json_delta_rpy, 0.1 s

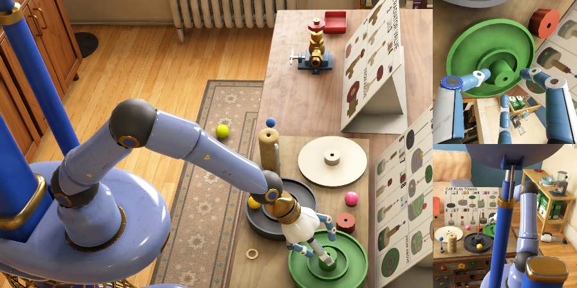R 611 89 85, 48 7 -88, 87 14 48, 58, tips 0 -37 146, 32 19 146, -32 19 147. Base. Camera 796 -711 1311, -32 62 -71, 93 33 -13

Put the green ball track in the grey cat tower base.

{"arm": {"position": {"x": 0.8, "y": -0.4, "z": -5.3}}}
